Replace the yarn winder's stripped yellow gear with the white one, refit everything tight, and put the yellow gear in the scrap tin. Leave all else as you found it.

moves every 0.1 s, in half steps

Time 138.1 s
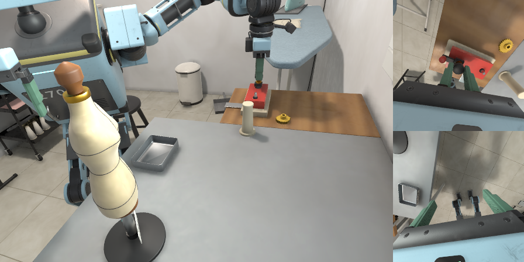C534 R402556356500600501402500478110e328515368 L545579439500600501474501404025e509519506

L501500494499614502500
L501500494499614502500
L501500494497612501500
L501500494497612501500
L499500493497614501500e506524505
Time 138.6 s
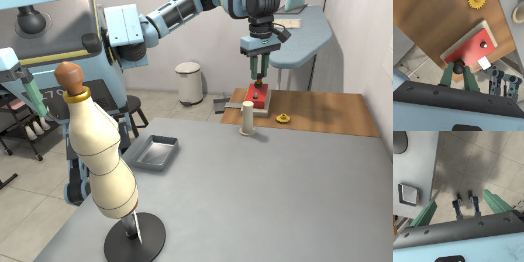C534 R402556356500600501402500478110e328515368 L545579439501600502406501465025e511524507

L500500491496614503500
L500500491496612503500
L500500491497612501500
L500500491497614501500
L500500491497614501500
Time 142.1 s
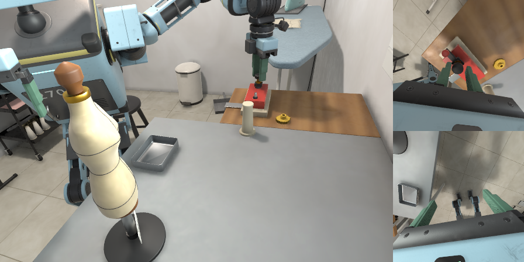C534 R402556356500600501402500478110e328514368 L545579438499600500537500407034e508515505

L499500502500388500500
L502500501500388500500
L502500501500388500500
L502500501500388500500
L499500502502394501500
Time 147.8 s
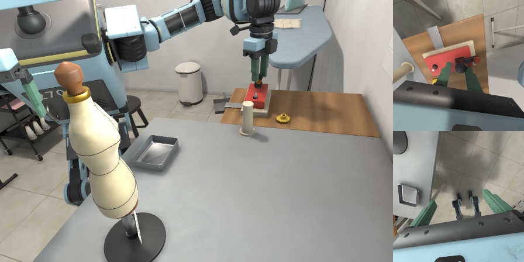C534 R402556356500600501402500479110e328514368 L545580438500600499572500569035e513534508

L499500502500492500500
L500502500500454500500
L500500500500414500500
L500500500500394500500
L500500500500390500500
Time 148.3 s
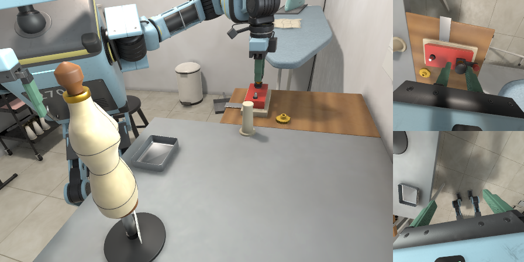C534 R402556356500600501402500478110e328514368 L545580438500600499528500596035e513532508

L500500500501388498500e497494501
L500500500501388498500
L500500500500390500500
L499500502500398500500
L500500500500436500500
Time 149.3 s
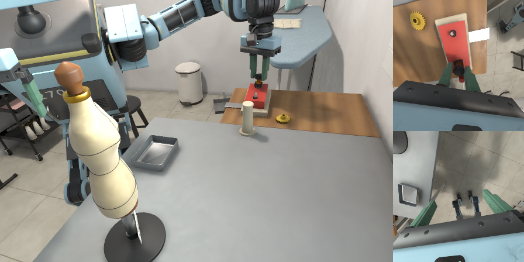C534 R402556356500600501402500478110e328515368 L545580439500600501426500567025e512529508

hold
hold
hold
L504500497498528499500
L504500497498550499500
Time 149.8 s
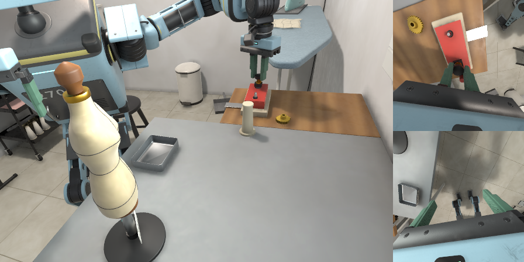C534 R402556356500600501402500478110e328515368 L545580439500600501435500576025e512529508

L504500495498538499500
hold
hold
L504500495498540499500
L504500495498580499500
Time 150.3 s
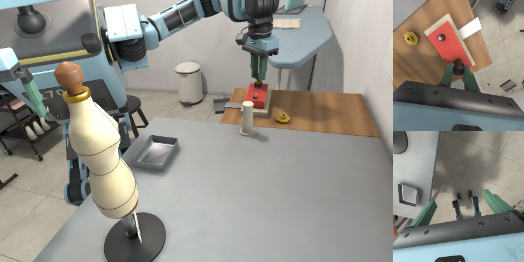C534 R402556356500600501402500478110e328515368 L545580439500600501460499592025e512530508

L505500494498596499500e504516500
L505500494497596501500e504516500
L506500492497596501500e504516500
L506500492498596499500e505514498
L505500489496598498500
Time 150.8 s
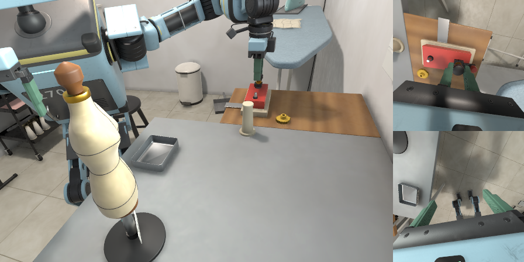C534 R402556356500600500402500478110e328514368 L545580440500600501544499590025e513533508

L505500489496592500510
L501500489497562501509
hold
hold
L500500500498494499500
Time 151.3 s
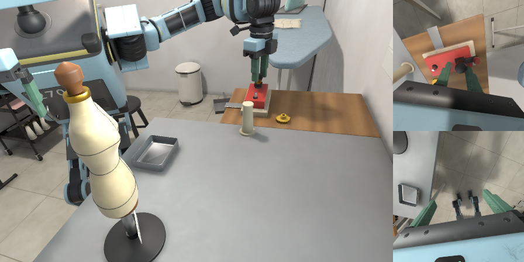C534 R402556356500600501402500479110e328514368 L545580438500600499572500569034e513534508

L500500500500458500500
L499500502500418500500
L499500502500398500500
L500500500500394500500e498494499
L500500500500394500500
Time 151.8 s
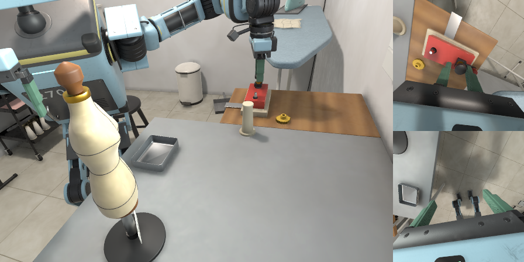C534 R402556356500600501402500478110e328515368 L545580438500600499511501599034e513532508

L500500500501396498500
L500500500501396498500
L500500500500402500500
L500500500500438500500
L500500500500476500500
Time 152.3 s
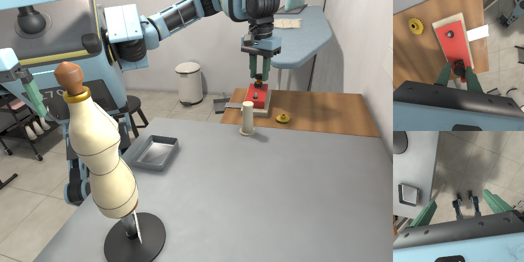C534 R402556356500600501402500478110e328515368 L545580438501600500432500573034e512529508

hold
L500500500500500500481
hold
hold
hold
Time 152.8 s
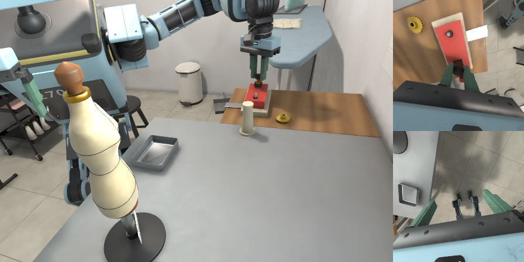C534 R402556356500600501402500478110e328515368 L545580439500600501431500573025e512529508

hold
hold
L504500495498520499500e504512502
L504500495498536499500
L504500495498528499500
L506500496
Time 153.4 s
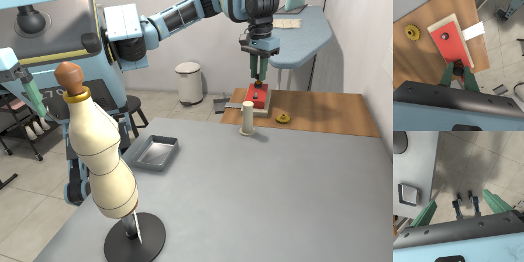C534 R402556356500600501402500478110e328514368 L544580439500600501443499582025e512530508

hold
hold
L501502498500500500500
hold
hold
hold
L500500500
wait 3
L500500500500500500512
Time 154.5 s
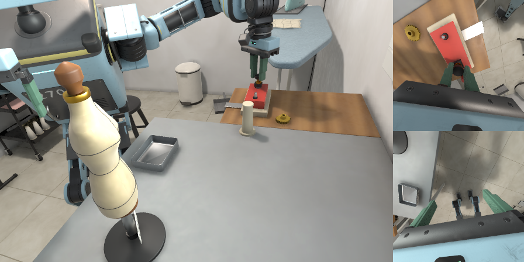C534 R402556356500600501402500478110e328514368 L544580439500600501443500582025e512530508

hold
hold
hold
L501498498
L504486497500502500500
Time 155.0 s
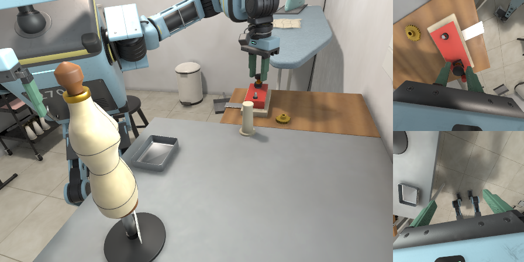C534 R402556356500600501402500478110e328514368 L544579439500600501443500582037e512530508

L504472495498504499500
L502458487498504499500
L494450475500502500511
L482466449
L473488427
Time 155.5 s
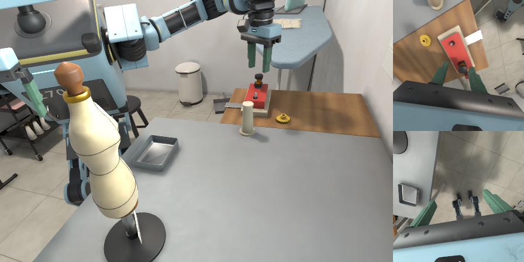C534 R402556356500600501402500478110e328514368 L543570433500600500445500583048e515532502

L466502408500498500500e538546421
L467506407
L476506435
L488504470
L495500487
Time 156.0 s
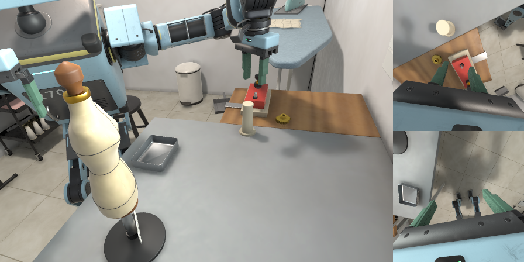C534 R402556356500600501402500478110e328514368 L536571414500600500444500583048e523546484

L494500488
L495502487
Re499500502 L496502485e502508486
L494500484e502502486
Re499498502 L493498483e502498486
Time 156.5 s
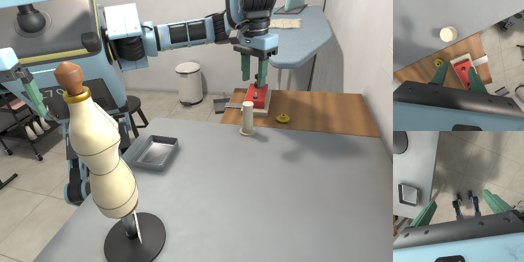C534 R402556356500600501402500478110e328514368 L535571411500600500444500583048e524549479

L494500484501500498500e502500486
Re499500502 L495498487e502498487
L495500487e502500487
L495500487e502500487
L495502487e502500487
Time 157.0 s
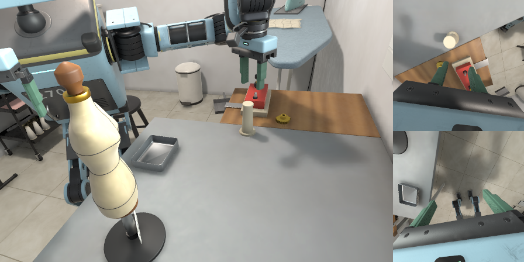C534 R402556356500600501402500478110e328514368 L534571407500600500444500583048e524549476

L495502487e503500490
L495502487e503502490
L490500471e503502475
L479504443e503498448
L476504435500498500500
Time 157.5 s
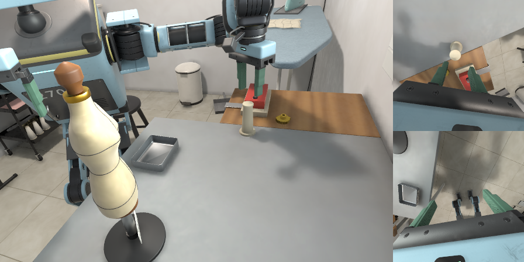C534 R402556356500600501402500478110e328514368 L530572398500600500444500583048e524549469

L483504452
L490502475
hold
hold
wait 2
L502510505
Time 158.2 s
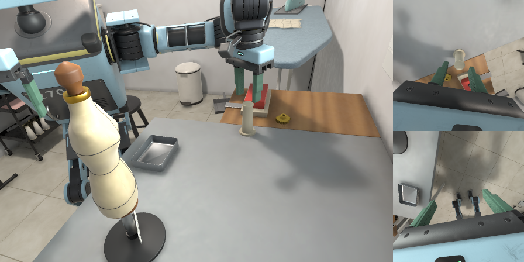C534 R402556356500600501402500478110e328514368 L528572393500600500443500582048e524549462

L502520510
L503538508
L500552504
L501556503
L501552503
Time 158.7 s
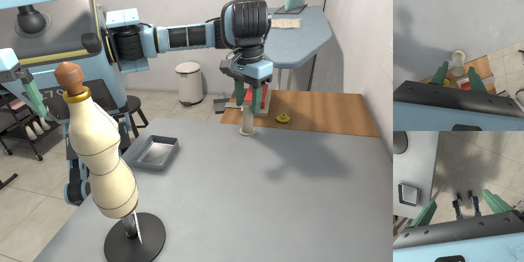C534 R402556356500600501402500478110e328514368 L529583395500600500443500582048e524551467

L500540500
L500524500
L500510500
hold
hold
L500500500500500500470
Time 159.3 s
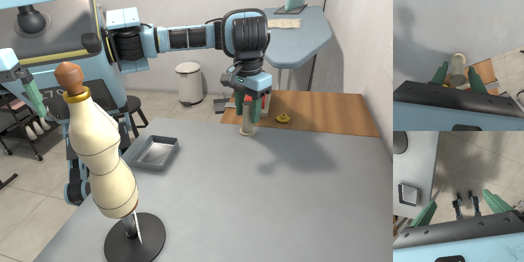C534 R402556356500600501402500478110e328514368 L529589395500600500443500582048e524552469

hold
hold
hold
hold
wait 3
L500490500
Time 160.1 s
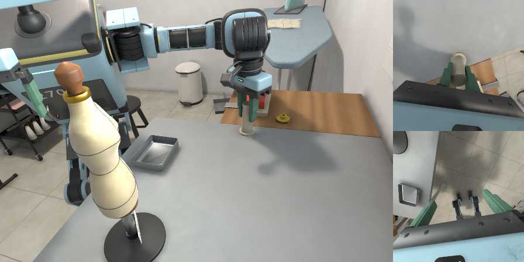C534 R402556356500600501402500478110e328514368 L529589395500600500443500582027e524552469

L499476502
L494456513500496500500
L491444529500488500500
L486442553500476500500
L484450570500468500500
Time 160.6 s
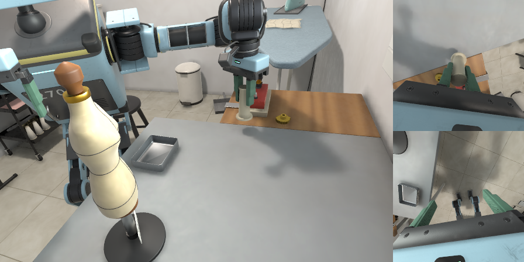C534 R402556356500600501402500478110e328514368 L527577401500600500435500576027e524550472

L493466556500474500500
L502482532499484502500
L507490517501490503500
L508490515502490501500
L508488515500490500500
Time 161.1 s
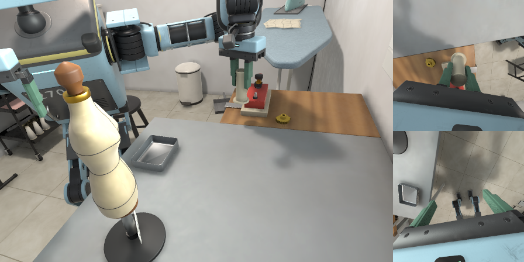C534 R402556356500600501402500478110e328514368 L527572410500600500425500566027e524548480

L510488516500490500500
L509490518500490500500
L509492518500490500500
L509490518500490500500
L518486518500488500500e497494512
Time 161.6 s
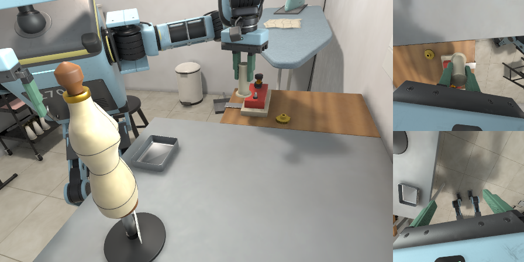C534 R402556356500600501402500478110e328514368 L529569415500600500418500557027e523548484

L529484518500486500500e497494512
L534486521500484500500
Re499500502 L534492521500484500500e494476522
L532510517500484500500e491466529
L530524517501486498500
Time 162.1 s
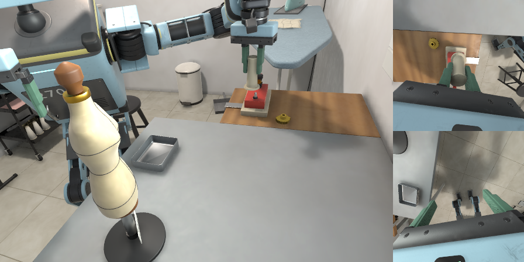C534 R402556356500600501402500479110e328514368 L536567420499600500412499547027e522545488

L523528511501490498500
L509524504
L500514500
hold
hold
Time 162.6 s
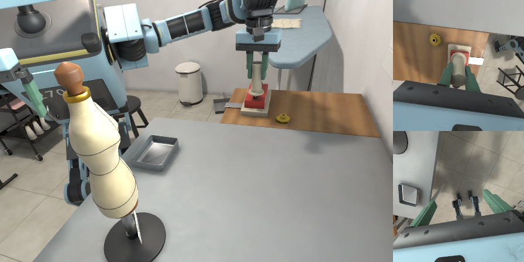C534 R402556356500600501402500478110e328514368 L539571421500600500410500543027e521541492

hold
L499502502
L499506506
L498508508
L498510504
L500510500
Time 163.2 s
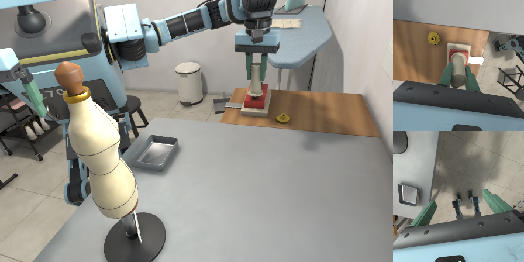C534 R402556356500600501402500478110e328514368 L539573422501600500410500543027e520539493

L500512500
L500512500
L499512502
hold
L500500500
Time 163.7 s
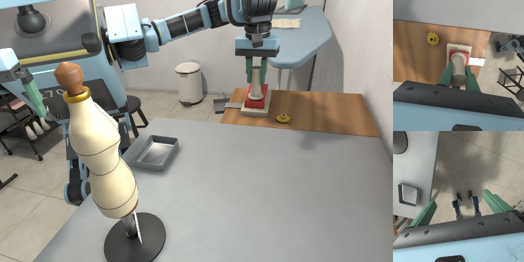C534 R402556356500600501402500478110e328514368 L539575422501600500410501543027e520538494

hold
hold
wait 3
L500504500
L500510500
L500514500
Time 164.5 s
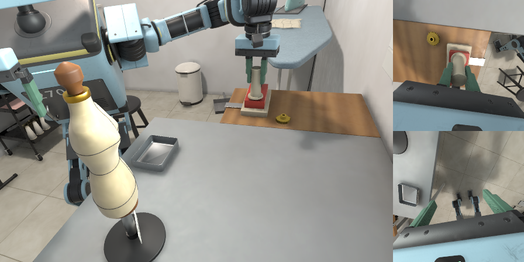C534 R402556356500600501402500478110e328514368 L539575422501600500410501543027e520539494

L500520500
L500524500501500503500
L498528499
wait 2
L497520501
L497512501
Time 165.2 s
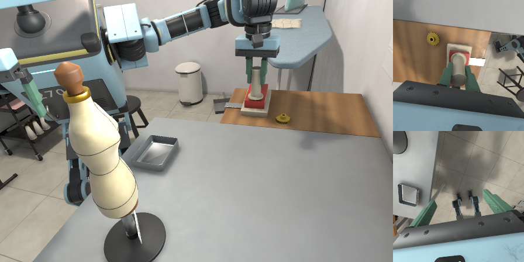C534 R402556356500600501402500478110e328514368 L539576422501600500410501543027e520538494

L497506501
L497502501
L497498501
hold
hold
L497496501
hold
L497494501
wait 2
L500498500500500500500
hold
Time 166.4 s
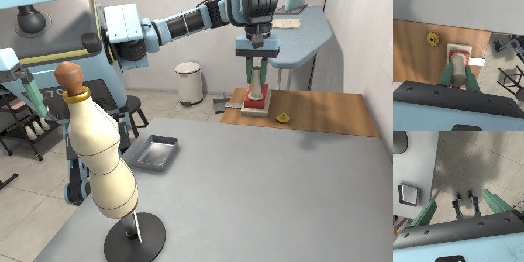C534 R402556356500600501402500478110e328514368 L539576422500600500410500543027e520538494

hold
hold
L500500500
hold
hold
hold
L500500500500500500518
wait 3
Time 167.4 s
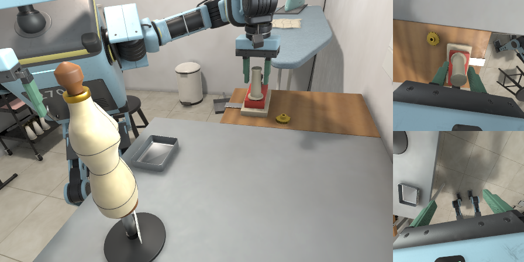C534 R402556356500600501402500478110e328514368 L539576422500600500410500543045e520539494

L500496500
L500484500
L500466500
L500444500e505504485
L501430498e507504477
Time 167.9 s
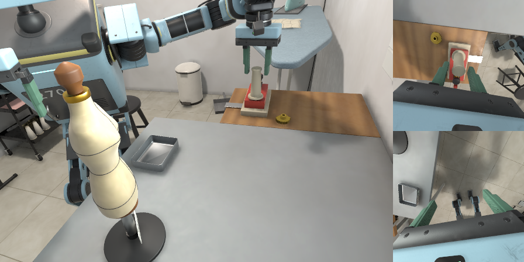C534 R402556356500600501402500478110e328514368 L539566422500600500410500543045e520539492

L504442495e508502470
L507462495e505494476
L510470494500498500487e499476488
L518480486500496500500e493452492
L529498472500496500500e488432483
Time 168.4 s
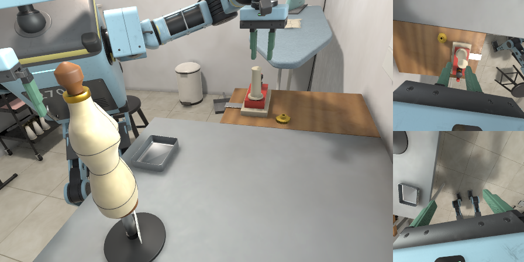C534 R402556356500600501402500478110e328514368 L542557419500600500409500541032e521534487

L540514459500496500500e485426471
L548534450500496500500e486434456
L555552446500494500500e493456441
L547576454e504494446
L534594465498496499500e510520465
